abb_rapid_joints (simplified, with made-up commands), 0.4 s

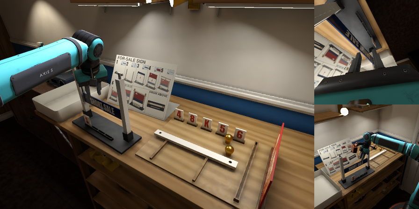R joints -17 -9 97 16 81 -57, 555 220 238, 10 32 -94, -96 28 0, 32. Base. Camera 202 -448 600, 64 57 -52, 65 -76 -4
MoveAbsJ [-17.4,-9.4,97.2,16.4,81.2,-57.4], v10, fine, tool0;
g_MoveTo 32.3;
Set_base [0.0,0.0,0.0];

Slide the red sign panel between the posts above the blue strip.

MoveAbsJ [-10.4,-14.6,98.5,13.2,81.3,-43.2], v200, fine, tool0;
Set_base [0.1,-0.1,0.0];
